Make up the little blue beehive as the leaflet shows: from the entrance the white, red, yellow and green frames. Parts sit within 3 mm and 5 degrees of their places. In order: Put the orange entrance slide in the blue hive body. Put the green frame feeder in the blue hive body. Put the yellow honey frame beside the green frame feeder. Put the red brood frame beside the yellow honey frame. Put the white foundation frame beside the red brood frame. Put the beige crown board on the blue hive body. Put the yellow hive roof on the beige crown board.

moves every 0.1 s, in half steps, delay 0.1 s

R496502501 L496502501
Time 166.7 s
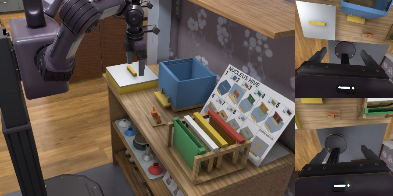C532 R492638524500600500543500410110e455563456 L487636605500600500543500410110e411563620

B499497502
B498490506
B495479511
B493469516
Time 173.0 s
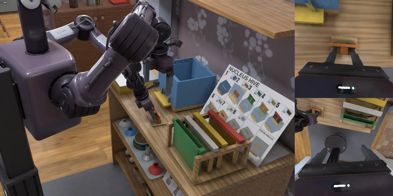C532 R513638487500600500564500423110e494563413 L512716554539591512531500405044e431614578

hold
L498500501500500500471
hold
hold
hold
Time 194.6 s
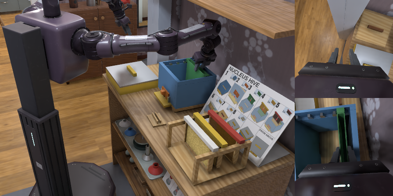C532 R573682612484590541594501534023e522615540 L473669716533592523557500418034e380593674

R496504499
hold
hold
hold
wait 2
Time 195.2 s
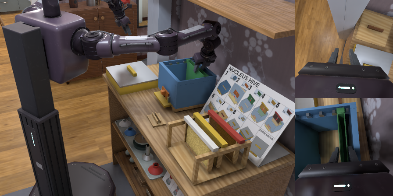C532 R573683612484590541594501534029e522616540 L473669716533592523557500418034e380593674

R496478499e500484508
R496456495502500499500e498470501
R494444481509500495500e494472468
R493446464517500493511e490484434
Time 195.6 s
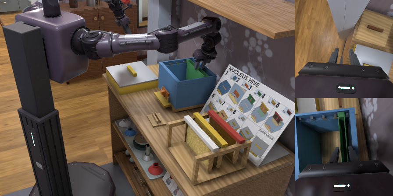C532 R573676612485589543594500534029e522613539 L473670716533592523557500418034e380593674

R492464448524500490500e483512405
R492484440532498488500e472532389
R493494437534498487500
R493494437534500487500
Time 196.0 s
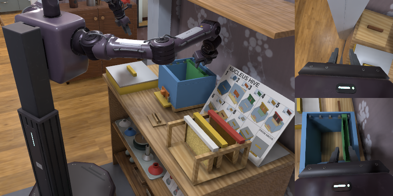C532 R572670600492580560593485533033e518615517 L473669716533592523557500418034e380593674

R491494432536500487500
R493496425536498487500
R495498416534500487500
R496498407532500488500
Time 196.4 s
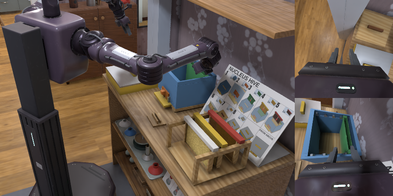C532 R571669582499559580590466526040e502627492 L473669716533592523557500418034e380593674

R494500401529498491500
R496504399523498493500
R496506399515500493500
R496506399
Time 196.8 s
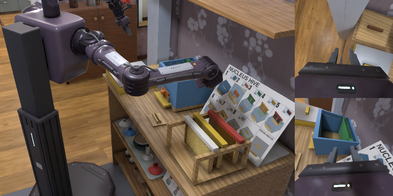C532 R571669562502545589588456520040e493630485 L473669716533592523557500418034e380594674

R495508397498500501500e503474495
R495510397490498503500e516460510
R494512401485498505500
R494514408480498508500
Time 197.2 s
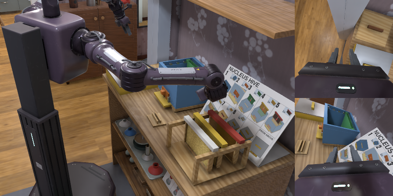C532 R570671536501550587588458522040e492622483 L473669716533592523557500418034e380594674

R495512424478500509500e543454537
R495512445482500508500e537462537
R494510454483498505500e526458530
R494512454481498506500e521458527
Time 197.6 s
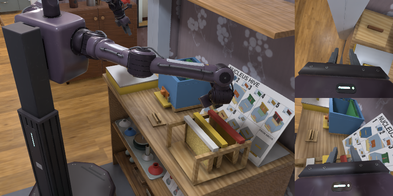C532 R570673522499560580590466527040e498614488 L473669716533592523557500418034e380594674

R495510449480500508500e517456526
R492512442476500510500e516458524
R492512435473500508500e513462527
R493512431469500510500e516468533
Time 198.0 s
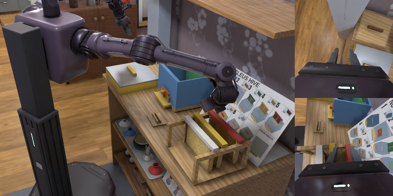C532 R570675510494573569591476533040e501604493 L473669716533592523557500418034e380593674

R494512427468500512500e522476537
R492512429468500512500e524484537
R493510437469500510500
R495506451477500507500
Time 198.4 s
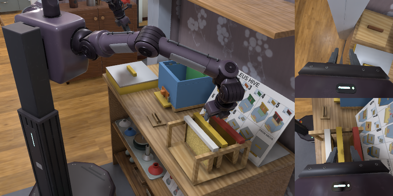C532 R569678493486587547593495537040e506598502 L473669716533592523557500418034e380593674

R494504466485500505500
R495504483492500502500
hold
hold
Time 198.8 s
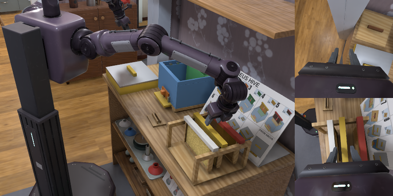C532 R569678489484590541593500537040e507599504 L473669716533592523557500418034e380593674

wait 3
R496500501
hold
hold
R496516501
R494532502497500499500
R494542502
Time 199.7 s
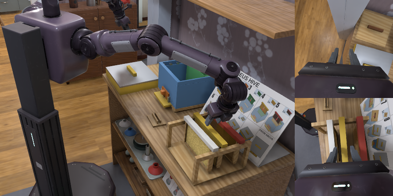C532 R569679489484590541593500537040e508599504 L473669716533592523557500418034e380593674

R496542501
R496536499
R496528499
R496516499
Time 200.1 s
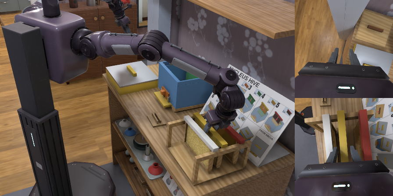C532 R569688489484590540593500537040e508604502 L473669716533592523557500418034e380593674

hold
hold
R496500499500498500460
hold
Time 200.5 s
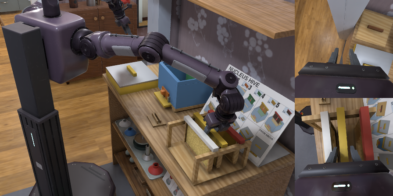C532 R569690489484590540593500537040e508605502 L473669716533592523557500418034e380593674

R496500499500500500500
hold
hold
hold
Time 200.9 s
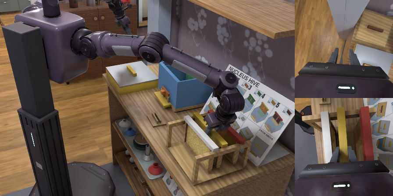C532 R569690489484590540593500538024e509605502 L473669716533592523557500418034e380593674

hold
hold
R497478497
R496450495
R494418494501502497500
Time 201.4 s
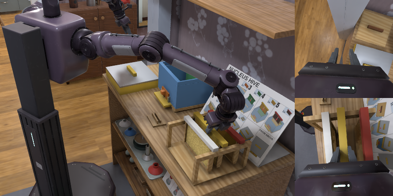C532 R569687489484590540593500538023e508605503 L473669716533592523557500418034e380593674

R488396495505502494500
R486386496504500492500
R486388496504500492500
R486392496504500492500
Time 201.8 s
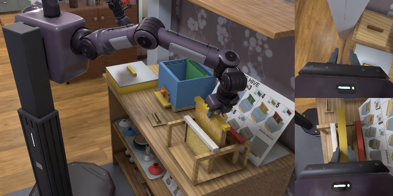C532 R567663487488590542593495537023e503589504 L473669716533592523557500418034e380593674

R486394502504500492500
R483410526504500492500
R481432554504500492500
R479462582506500492500
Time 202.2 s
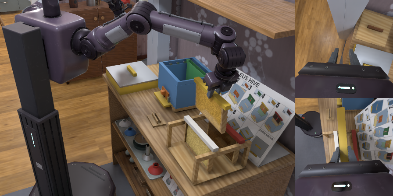C532 R565645491493590543593490537023e497579506 L473669716533592523557500418034e380593674

R481486600506500492500
R478494605506500492500
R478494603506500492500
R476494604508500491500e461530447
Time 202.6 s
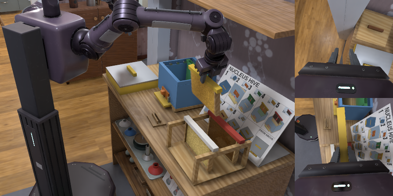C532 R561642513499589545592483536023e485575497 L473670716533592523557500418034e380593674

R477494606508500491500
R477494606506500492500
R475494606506500492500
R474494605506500492500
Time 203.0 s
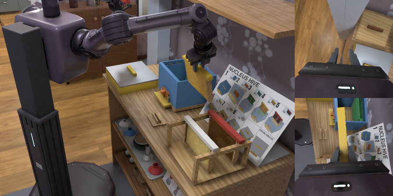C532 R556641539506588548590475535023e477585484 L473669716533592523557500418034e380594674

R476494604506500492500
R476496604506498492500
R476496604506498492500
R478498605505500490500
